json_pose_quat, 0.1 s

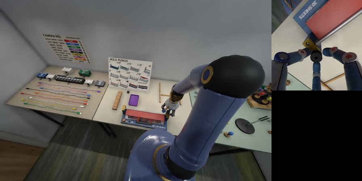R 378 -21 121, -2 -4 -100, 93 36 -3, 30, tips 0 -23 146, 20 12 146, -20 11 147. Base. Camera 14 165 790, 61 11 -79, 18 -98 0
{"arm": {"position": [0.378, -0.021, 0.121], "rotation": [0.002, 0.564, 0.825, -0.021], "gripper": 0.030, "thumb": [0.000, -0.023, 0.146], "index": [0.020, 0.012, 0.146], "middle": [-0.020, 0.011, 0.147]}, "base": [0.000, 0.000, 0.000]}

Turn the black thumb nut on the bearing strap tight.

{"arm": {"position": [0.378, -0.021, 0.122], "rotation": [0.006, 0.342, 0.940, -0.021], "gripper": 0.031, "index": [0.020, 0.011, 0.146], "middle": [-0.020, 0.011, 0.146]}}
